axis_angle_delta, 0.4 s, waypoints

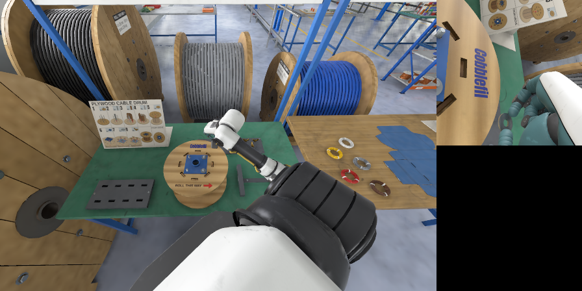R 424 -352 998, 6 -23 -97, 96 28 0, 9, tips 18 29 107, 18 62 108, 6 43 68, -10 41 60, -21 40 54. Base. Head -41 51. Camera 50 -52 1546, 47 -41 -78, -66 -76 0

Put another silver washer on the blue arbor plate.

position: -0.1 0.0 0.1; rotation: -0.07 -1.00 0.03 0.1; gripper: 0.6; thumb: 0.0 0.1 -0.1; index: 0.1 -0.4 -0.2; middle: 0.0 0.0 0.0; ring: 0.0 0.0 -0.1; little: 0.0 0.1 0.0
base: -4.7 -4.6 12.5
